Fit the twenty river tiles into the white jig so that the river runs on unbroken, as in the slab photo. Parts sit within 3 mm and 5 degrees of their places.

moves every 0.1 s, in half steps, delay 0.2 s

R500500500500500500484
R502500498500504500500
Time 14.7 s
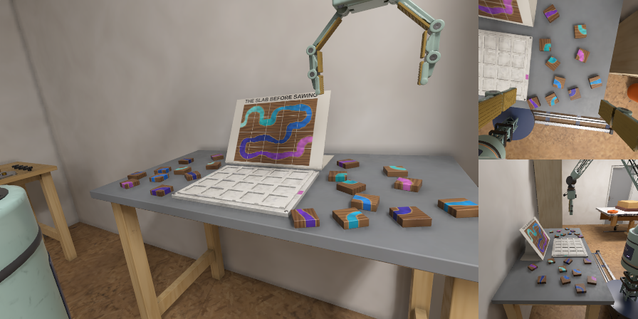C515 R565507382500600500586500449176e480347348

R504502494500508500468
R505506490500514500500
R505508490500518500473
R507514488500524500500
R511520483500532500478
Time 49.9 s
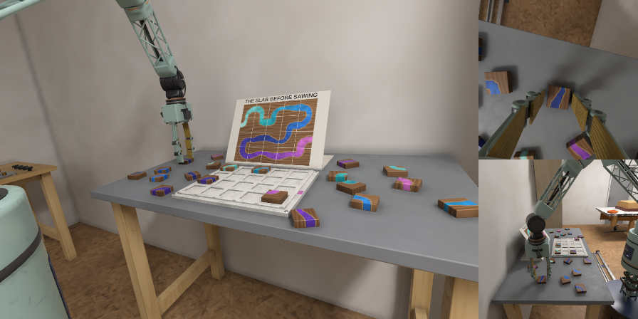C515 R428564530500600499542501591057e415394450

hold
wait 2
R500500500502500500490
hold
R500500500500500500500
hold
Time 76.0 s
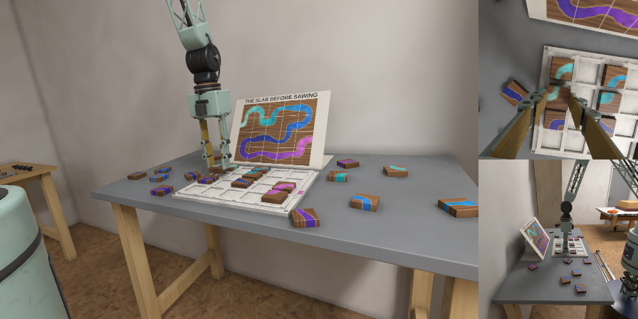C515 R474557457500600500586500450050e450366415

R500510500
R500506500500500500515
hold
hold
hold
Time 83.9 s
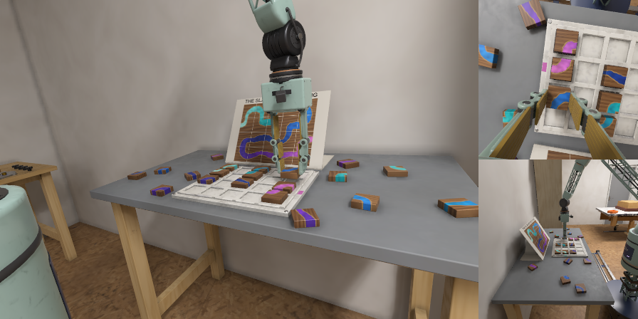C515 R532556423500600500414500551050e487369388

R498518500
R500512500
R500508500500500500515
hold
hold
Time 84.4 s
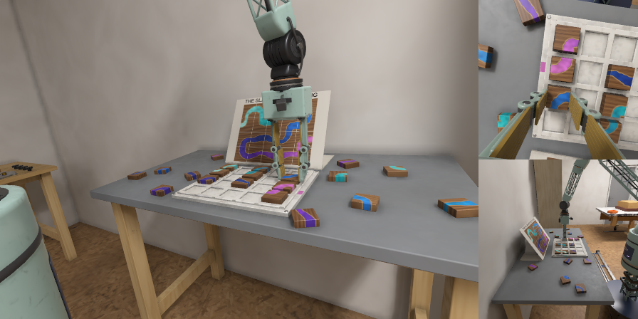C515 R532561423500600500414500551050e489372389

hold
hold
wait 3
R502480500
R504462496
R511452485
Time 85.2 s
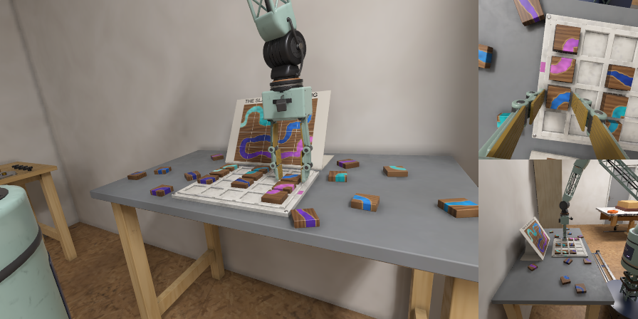C515 R532561423500600499414500551066e488371389

R522458472500502500500
R535474457500504500500
R544490445500504500500
R555502434500506502500
R560502426
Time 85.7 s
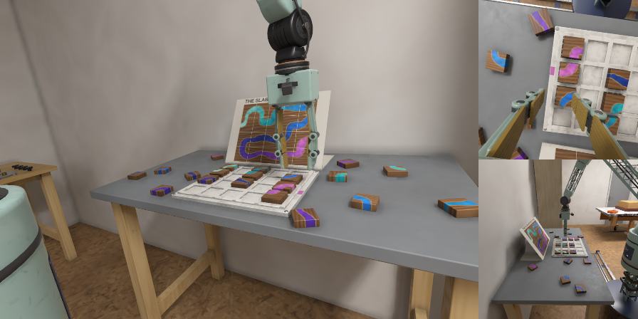C515 R538551416501600500415500552066e488365379

R562500424498504500500
R562502424498506498500
R562506424498506498500
R562514426498504498500
R553518438498504498500
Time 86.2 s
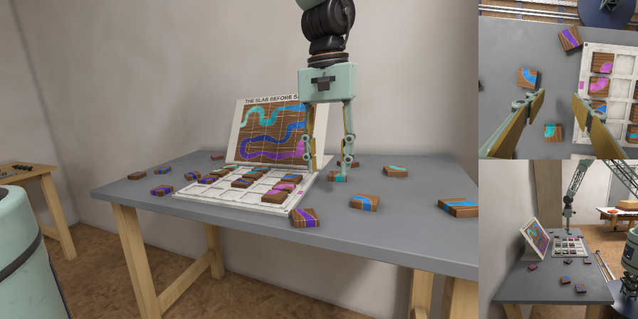C515 R554551396499600501417499556066e499368365

R540520451498504498500
R526518468
R517514481496502496500
R507506492
R500502500498500498500
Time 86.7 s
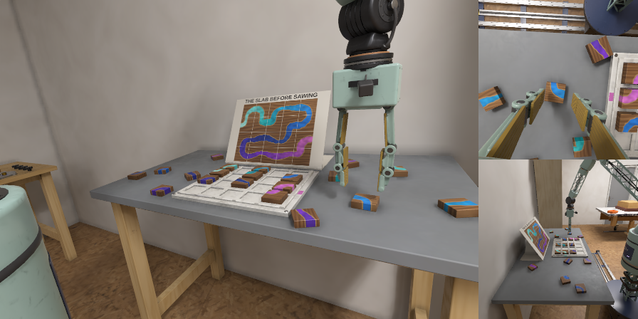C515 R566556382499600501419498559066e507372358

hold
R500500500
R500504500
R500522500
R500540502
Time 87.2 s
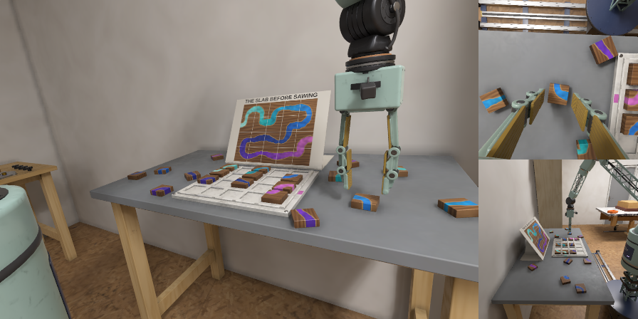C515 R566556382500600500419500559066e507373359

R500536502
R500520500500500500479
R500508498
R500506500
hold
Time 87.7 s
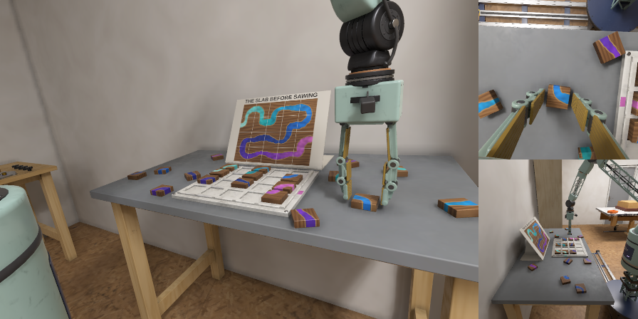C515 R566564382500600500419500559066e511377360

hold
hold
hold
hold
R500480500500500500490
R498460504
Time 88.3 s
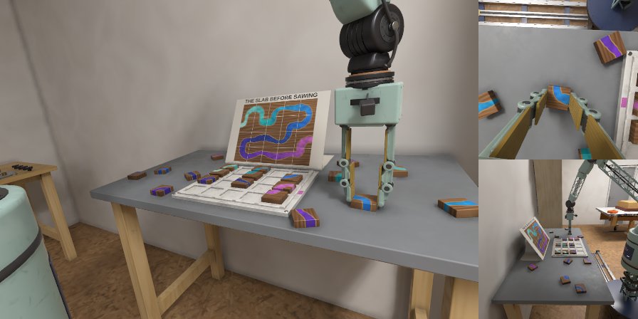C515 R566564382500600500419500559051e511377360

R491450517500498500500
R485454535
R476462552500498500500
R469472570500496500500
R464488583500496502500
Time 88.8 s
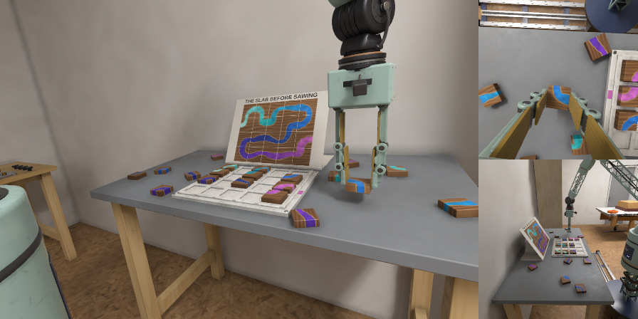C515 R563553389501600500419500558050e503370362

R461498591500496502500
R459500593502494502500
R457500593
R457500593504496500500
R457502591504496500500
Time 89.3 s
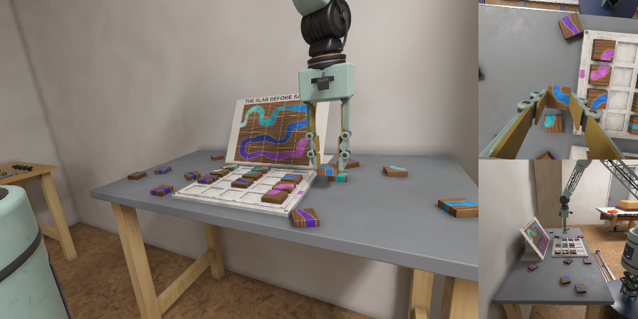C515 R552551413500600499416501555050e494370378

R462502583502496502500
R466506574502496502500
R474514558504496502500
R483520543
R490520525504498500500
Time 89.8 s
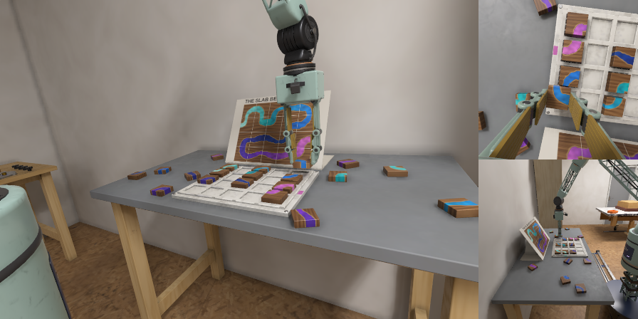C515 R542552434500600498414501551050e488373391

R495514510
R498506502
hold
hold
hold
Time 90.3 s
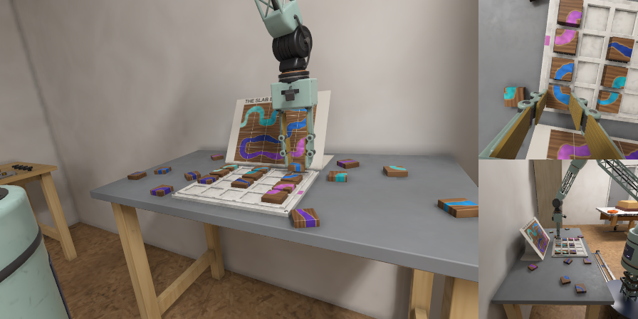C515 R540556438500600500414500551050e488375394

R502512500
R500522502
R500524502
R500516500
R500512500
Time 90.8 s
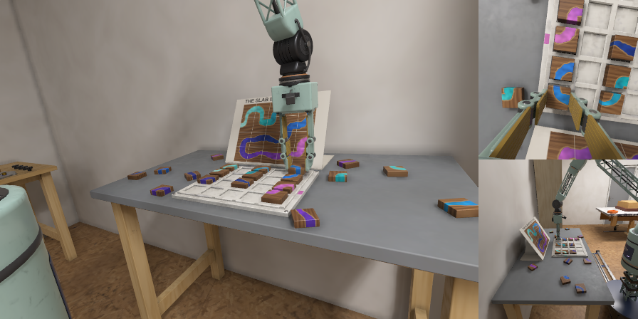C515 R540559438500600500414500551050e490377395

R500508500500500500515
hold
R500502500
hold
hold
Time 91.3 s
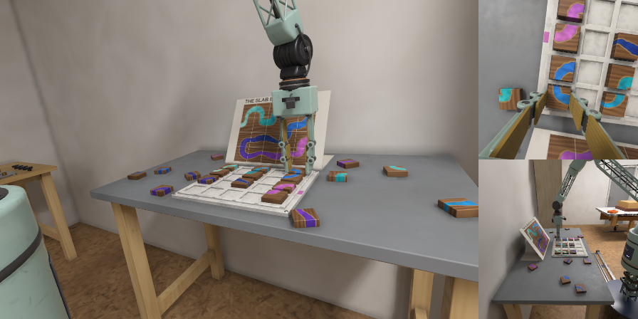C515 R540561438500600500414500551065e491378396

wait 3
R502480498
R506460498500498500500
R517450493502492498500
R535458489502484498500
R555474484504476498500
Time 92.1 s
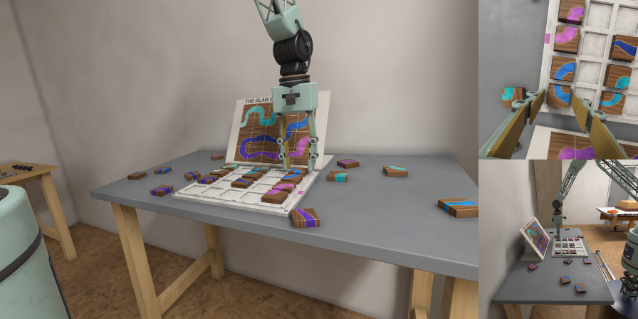C515 R541555438500600500413500549066e488374393

R573492487506470498500
R589502493506466498500
R596502503506466498500
R597500517508468497500
R594504533508468497500
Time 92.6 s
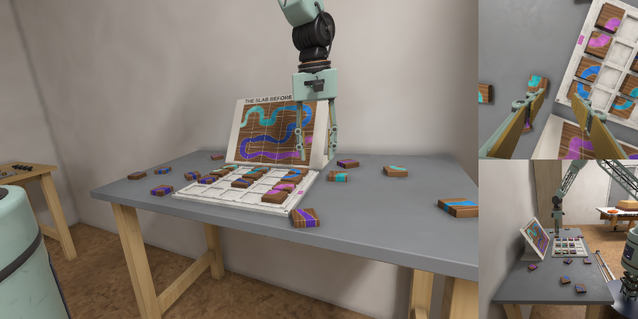C515 R560551435501600505403499525066e498378386

R589508549508468497500
R580516560510468497500
R562520557510468497500
R545520547510472497500
R527520534508482497500
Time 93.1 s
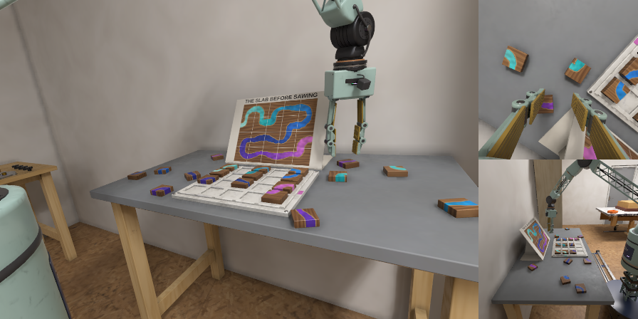C515 R583553447497599511400498493066e510394389

R514516521506490496500
R505508510
hold
hold
hold
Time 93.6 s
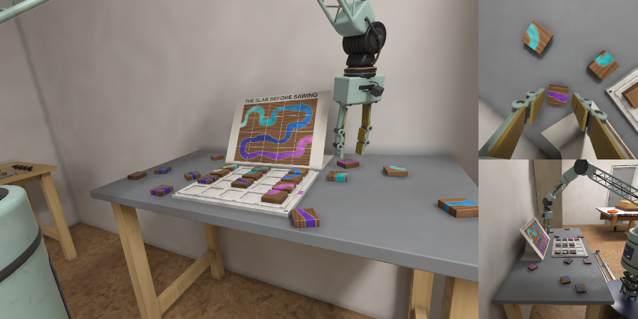C515 R589556454496599515402499480066e513400391

R500522502
R500542502
R500542502
R498522500500500500479
R500506500
